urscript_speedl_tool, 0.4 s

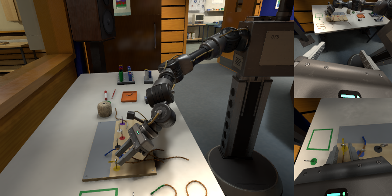R -103 446 487, -74 63 -25, -32 0 95, 32. L 711 125 509, -81 53 26, 34 7 94, 110. Camera 492, -1 42 91, 100 2 0

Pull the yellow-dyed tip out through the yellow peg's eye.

speedl(in_tool([0.027, -0.002, 0.043, 0.02, -0.03, -0.04]), a=5) # right
rq_move(182) # right
speedl(in_tool([0.000, 0.000, 0.000, 0.00, 0.00, 0.00]), a=5) # left
rq_move(0) # left
